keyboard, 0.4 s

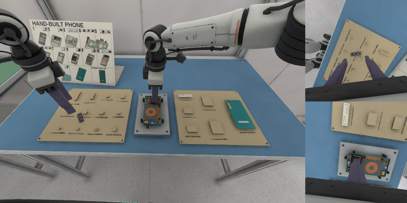R 10 409 363, 0 100 -1, -3 -1 -100, 0. L -314 356 293, 0 100 0, -54 0 84, 63. Base. Head 2 50. Camera 454, 0 76 65, 100 0 0

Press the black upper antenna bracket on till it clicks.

R> f11
